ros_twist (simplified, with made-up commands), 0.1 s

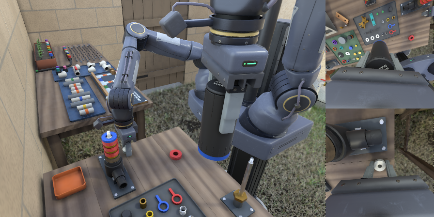R 525 -80 14, 0 0 -100, -3 -100 0, 33. L 469 293 371, 0 0 -100, -38 -93 0, 57. Base. Camera 694 496 556, -42 -74 -52, -87 49 0

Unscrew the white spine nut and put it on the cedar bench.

right_twist: {linear: {x: 0.000, y: 0.000, z: 0.000}, angular: {x: 0.00, y: 0.00, z: 0.00}}
right_gripper: {position: 0.046}
left_twist: {linear: {x: 0.000, y: 0.000, z: 0.000}, angular: {x: 0.00, y: 0.00, z: 0.00}}
left_gripper: {position: 0.047}
cmd_vel: {linear: {x: 0.000, y: 0.000}, angular: {z: 0.00}}
